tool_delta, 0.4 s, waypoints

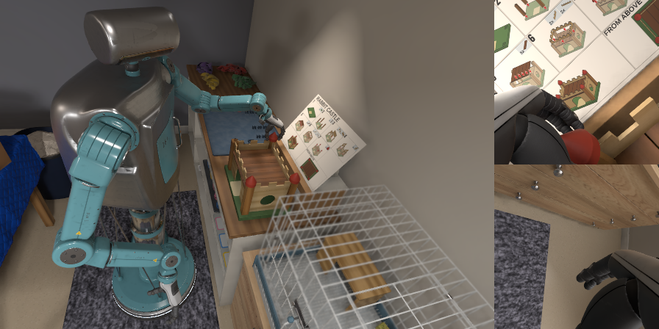R -159 1042 375, -53 83 -17, 73 35 -58, 96, tips 15 -12 123, 21 106 124, 4 106 125. L 250 748 1097, 4 100 -1, -97 4 -26, 46, tips 15 -17 124, 21 -77 125, 4 -79 125. Base. Camera 1774, 10 65 75, 99 -15 0

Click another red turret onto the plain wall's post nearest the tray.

R500500500t500500500m500500500 L500500496500500500515t501509499i500495500m500498500 B500500500
